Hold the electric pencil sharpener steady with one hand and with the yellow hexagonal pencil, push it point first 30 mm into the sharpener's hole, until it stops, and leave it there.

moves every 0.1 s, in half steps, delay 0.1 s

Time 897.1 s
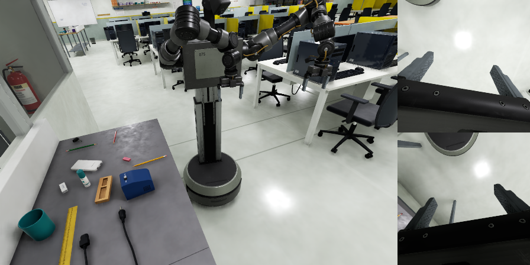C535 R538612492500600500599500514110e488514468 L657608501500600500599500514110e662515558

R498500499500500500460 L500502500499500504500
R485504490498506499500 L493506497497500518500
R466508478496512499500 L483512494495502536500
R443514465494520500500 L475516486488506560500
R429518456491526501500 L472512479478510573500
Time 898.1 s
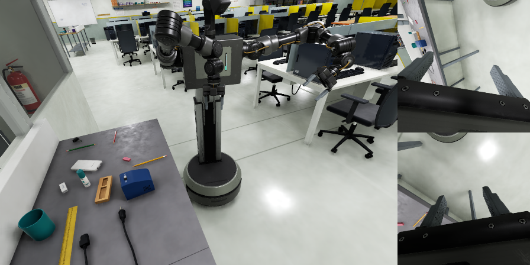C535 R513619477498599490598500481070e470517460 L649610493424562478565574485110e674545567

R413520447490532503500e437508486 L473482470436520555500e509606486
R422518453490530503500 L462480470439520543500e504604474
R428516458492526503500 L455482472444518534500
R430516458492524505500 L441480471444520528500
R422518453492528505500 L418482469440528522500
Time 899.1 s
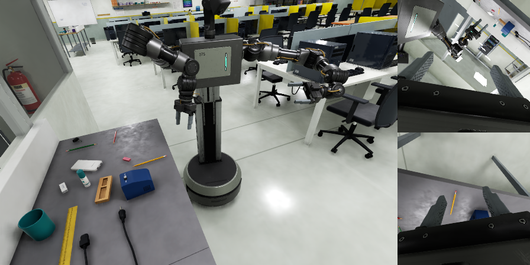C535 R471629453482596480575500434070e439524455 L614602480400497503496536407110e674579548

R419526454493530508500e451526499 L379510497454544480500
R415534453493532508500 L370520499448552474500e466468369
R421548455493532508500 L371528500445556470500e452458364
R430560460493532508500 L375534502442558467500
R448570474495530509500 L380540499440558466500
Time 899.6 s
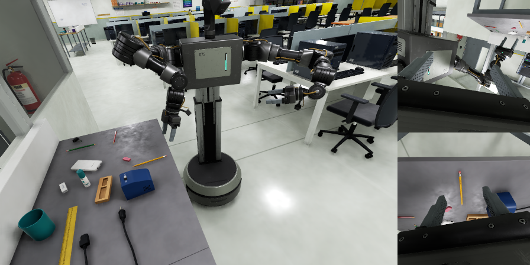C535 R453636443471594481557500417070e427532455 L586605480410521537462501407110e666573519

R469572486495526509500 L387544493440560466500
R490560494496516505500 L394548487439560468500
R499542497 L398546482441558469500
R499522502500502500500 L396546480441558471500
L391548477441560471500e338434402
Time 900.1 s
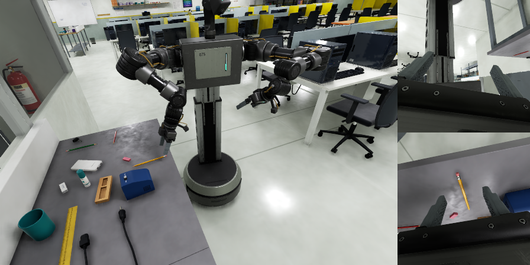C535 R445652439463591484540500409070e428545451 L554618477452571551415477453110e640561485

R499500502 L392550474441560471500e325420420
L395550473442558473500e317428441
L405546474445554475500e326448461
L415542476448550478500
L439530481459538484500
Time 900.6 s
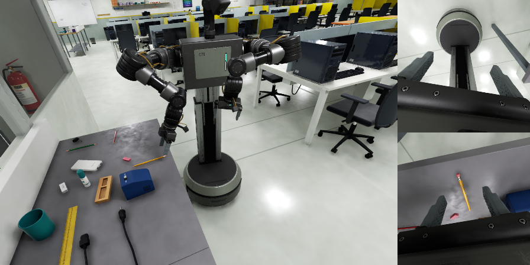C535 R445653439463591484540500408070e429546451 L528631471493597522401490512110e595545467

L460520487472526489500
L479510492485514494500
L493504497
hold
hold
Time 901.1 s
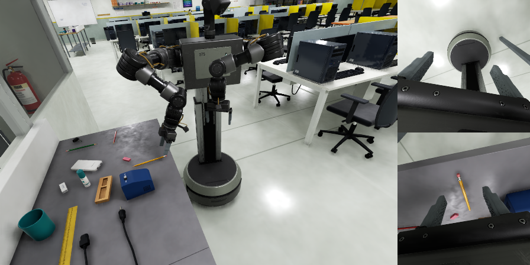C535 R445653439463591484540500408070e429546451 L520635469502600505405500530110e575542467

hold
R487518499500500500460
R475538497500500500460
R468552494500500500460
R471554493e471554502
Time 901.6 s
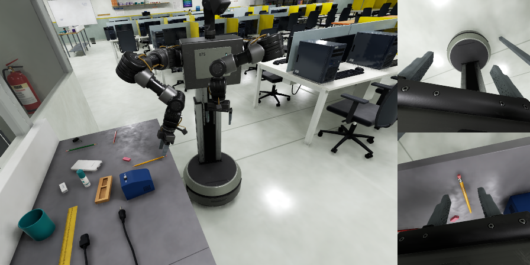C535 R442658439463591484540500408046e427549451 L521634469502600505405500530110e576542467

R479542494e478548502
R486526497500500500472e484530502
R494510498
R499504502
hold
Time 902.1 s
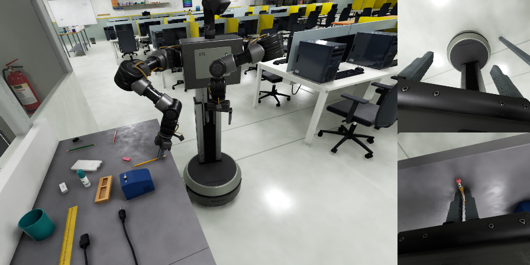C535 R438665437463591484540500408007e422558451 L521634469502600505405500530110e576542467

R499500502
R497482501500502500500
R497456501500508500500
R496430500500526500500
R493416502500546500500
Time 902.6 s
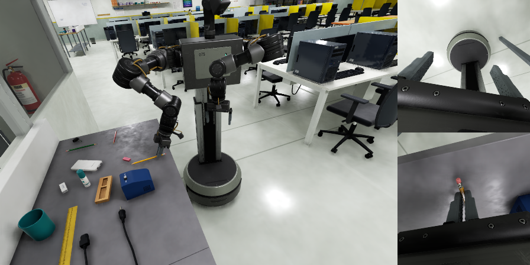C535 R437659437462591485536500407006e421555452 L520635469502600505405500530110e576542467

R489410502500558500500e498438512
R487408499500560500500e502422516
R485412499502556501500e508420518
R487418499502552501500e510424519
R491436501501540503500e507446515
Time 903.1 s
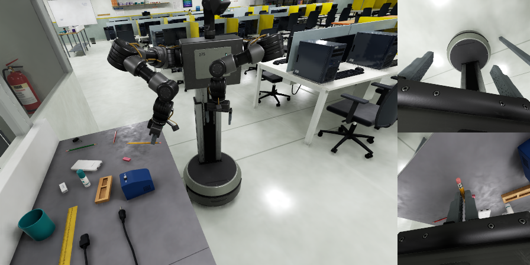C535 R434637438460592505488500401006e420537455 L520635469502600505405500530110e576542467

R494456500499528502500
R496478499
hold
hold
R499500502500500500500
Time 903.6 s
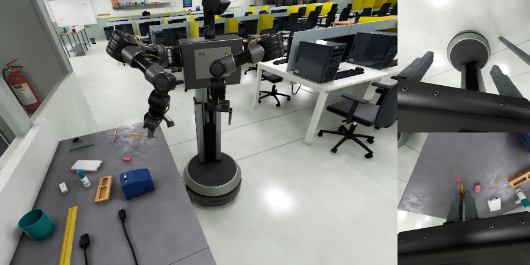C535 R433629437461591511472500404006e421530458 L520635469502600505405500530110e576542467

hold
B502500499
B508500493
B516500484
B524499475
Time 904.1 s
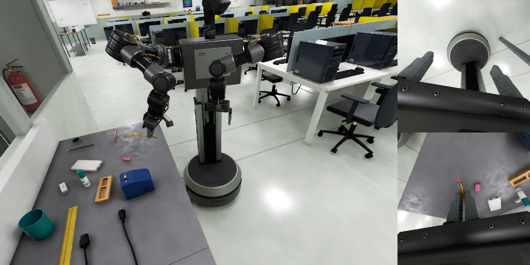C535 R432629437461591511470499404006e420530457 L520634467502600505405500531110e575542465

B533499467
R497504497 B540499462
B547498454
L499502497 B553497447
B559497443
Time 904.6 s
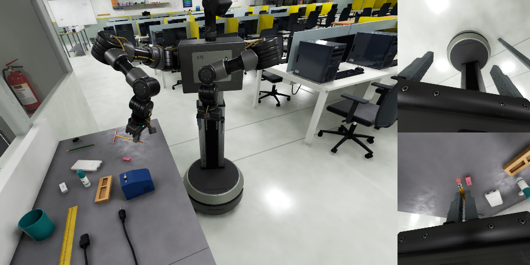C535 R415629430463591517457500410006e408530452 L507634446502600505410500544110e563542439

R496502499 B564497440
B566496436
B569496431
L497498501 B570495431
R499500504 L497498503 B571495431
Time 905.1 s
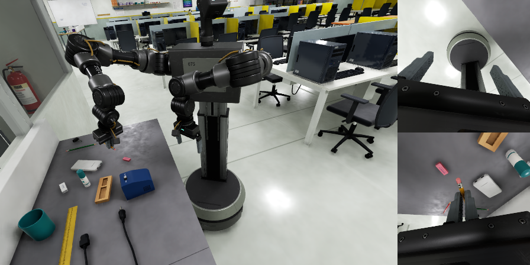C535 R386629421468591526437500423006e385530446 L479635416503600504423500564110e532542397

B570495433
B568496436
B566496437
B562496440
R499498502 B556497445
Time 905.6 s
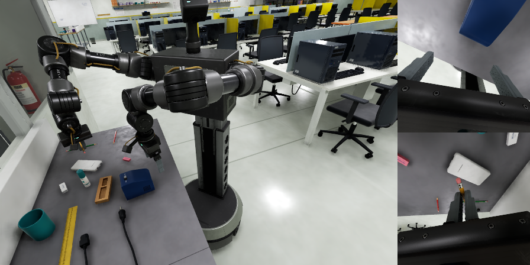C535 R354629421476591533419500441006e358530445 L442635393504600503442500581110e489542361

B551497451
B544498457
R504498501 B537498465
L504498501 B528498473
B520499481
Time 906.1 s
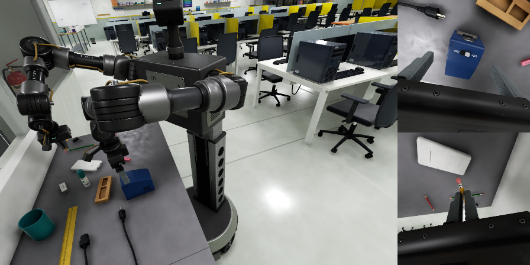C535 R333630426482591536411500455006e341530449 L415635383505600503456500590110e454542343

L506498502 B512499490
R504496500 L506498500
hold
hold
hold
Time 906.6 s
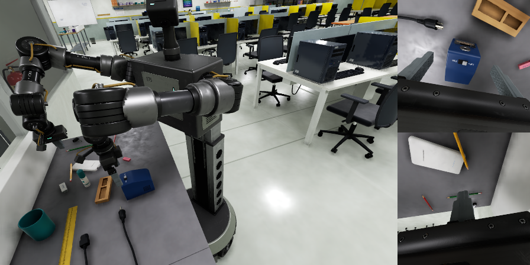C535 R330629426482591537410500457000e337530449 L412635381505600502458500591110e447542339

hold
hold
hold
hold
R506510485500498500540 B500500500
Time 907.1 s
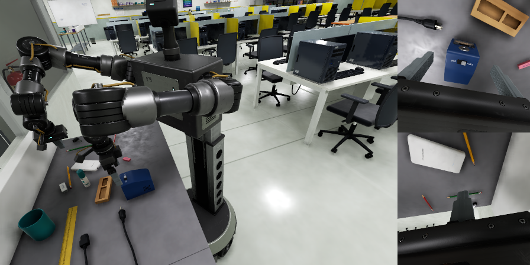C535 R330629426482591537409500457000e337530449 L411635382505600502459500591110e447542339

R510522468500494500540
R514536447500492500540
R519544434498490499540
R522550427498488499527
R522554427498488499500
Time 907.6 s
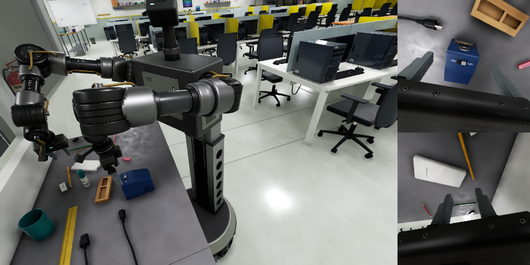C535 R332636417481591536412500453043e339535440 L411635382505600502459500591110e447542339

R518558436498488499500
R511558455498490499500
R502550477498492499500
R498536495498494499500
R495518502
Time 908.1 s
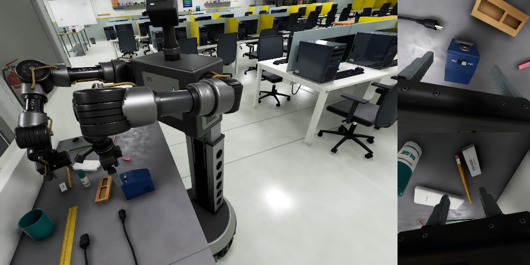C535 R336651403479592533417501445056e344546426 L411635382505600502459500591110e447542339

hold
hold
R502498501
hold
R499506504500500500465 L502508501499500504500
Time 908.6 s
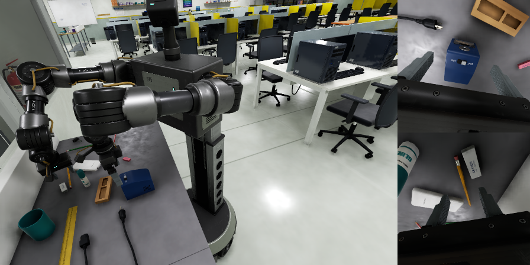C535 R335652403478592532417500444056e344548426 L411635382505600502459500591110e447542339

R495520507 L502522501496500511500
R491534512 L504544501490500522500
R489544513 L506562502484500530500
R490546515 L509568504487500529500
R491538512e491534507 L510564506
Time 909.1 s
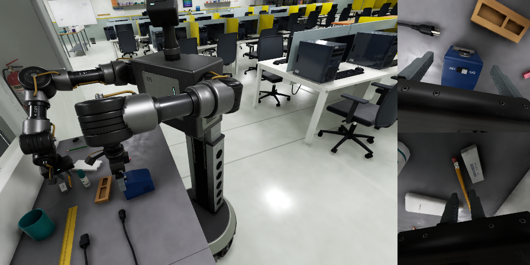C535 R333660406478592532417500444021e343552427 L412645382489599495459500591110e446548338

R494528510e489530511 L510556506498500506500
R495518507e493520508 L509542504
R496512505e496514505 L506524502
L504510501
hold
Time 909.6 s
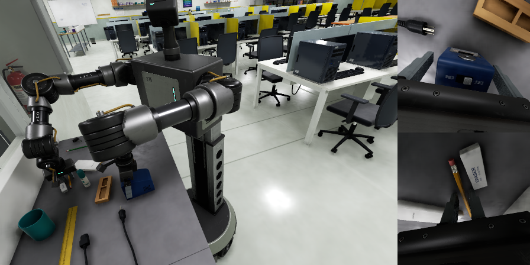C535 R332665408478592532417500444021e341559428 L414655383484598493459500591110e444558339

hold
R502502501500500500479
hold
hold
hold
hold
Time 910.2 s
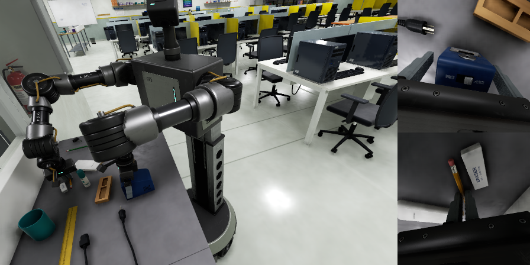C535 R332665408478592532417500444007e341559429 L415655383484598493459500591110e444558339

hold
R500492500
R500472500
R500444500
R500420500
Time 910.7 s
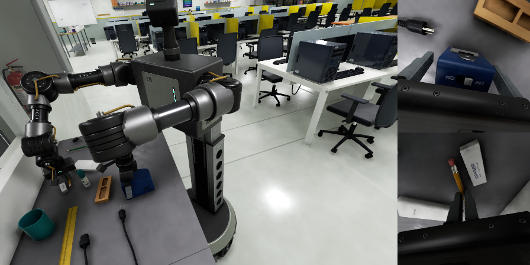C535 R332662408478592532417500444006e341557429 L414656383484598493459500591110e444558339

R502408501
R500408500
R500424500
R500446500
R500470500
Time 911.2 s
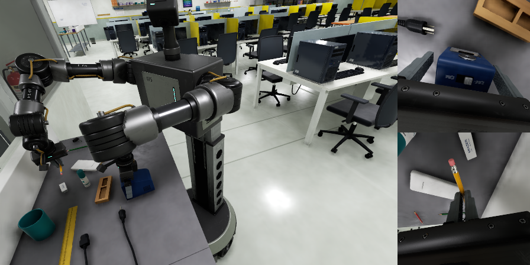C535 R332641408478592532417500444006e340542434 L414655383484598493459500591110e444558339

R500486500
hold
hold
hold
R515498484500506500500e520486476 L500500500500500500460
R530498466500516500500e534484457 L500500500500500500460
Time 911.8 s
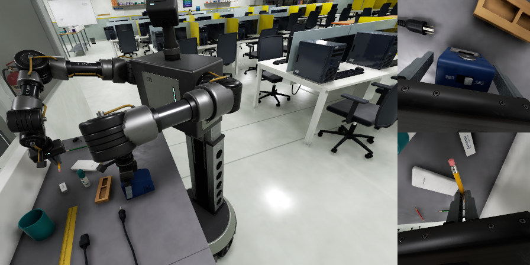C535 R332638408478592532417500444006e341539435 L414655383484598493459500591110e444558339

R541494456500532500500e537498448 L501500498500500500460
R546496453500548500500e536506450 L503500499500500500460
R548496454500558500500e539506449
R548496454500562500500e534512455
R548496452500562500500e533514459
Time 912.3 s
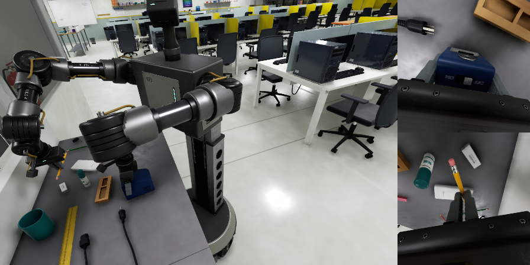C535 R341637398489592538404500473006e349538423 L414656383484598493459500591076e444558339

R548496452500562500500e531512465
R547494450500562500500e529510468
R547496450498560499500e523514473
R547498450498560499500e516516480
R549498450500562500500e512516485
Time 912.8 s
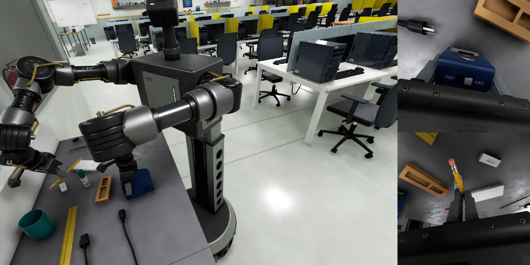C535 R353636385510592538404500527006e357542413 L414656383484598493459500591076e444558339

R550498448500562500500e506520490
R548500448500562500500e500524494
R547506450500562500500e490522503
R548512452498562499500e486522508
R551532462498554499500
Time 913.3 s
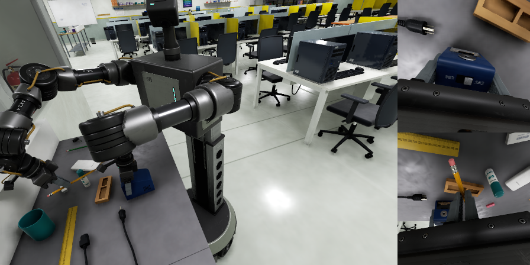C535 R366636371528592527432499573006e359547411 L414656383484598493459500591076e444558339

R551550472498544499500
R550558493500526500500
R543552510
R537532516
R527512514
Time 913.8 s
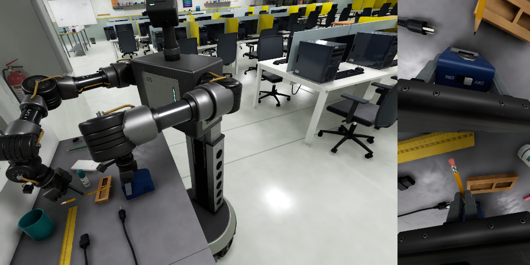C535 R378647366535592517458499591006e354558413 L414656383484598493459500591076e444558339

R514502508
hold
hold
R509500504
R517498506
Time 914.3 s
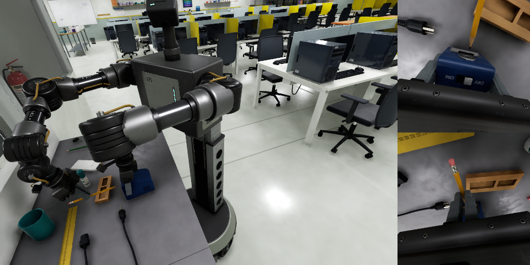C535 R381649368535592516458500591006e353559414 L414656383484598493459500591076e444558339

R520498510
R518498509
R518500509
R520500510
R520500510
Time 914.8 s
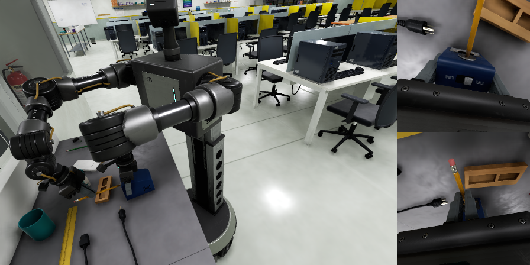C535 R386649370535592516458500591006e352560415 L414656383484598493459500591076e444558339

R520500510
R516500508
R514500508
R511498504
R509500504
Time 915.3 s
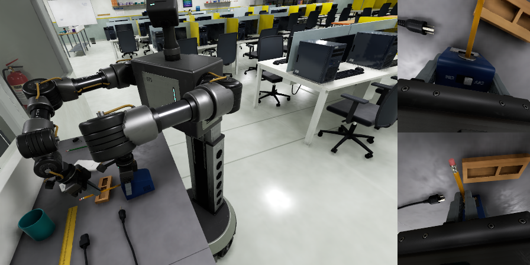C535 R391649372535592516458500591006e351561416 L414656383484598493459500591076e444558339

R506500502
hold
hold
R506500502501500498526 L498500499500500500534
hold
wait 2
